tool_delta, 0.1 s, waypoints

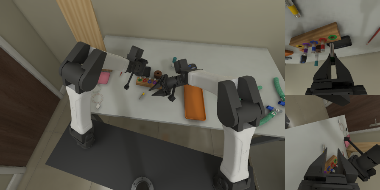R 52 593 364, -81 58 8, -48 -73 48, 32. L -8 644 538, 35 72 60, -86 0 51, 11. Camera 730, 0 86 51, 100 0 0

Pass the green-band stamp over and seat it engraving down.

R504495496500499497499 L503500504500500500491
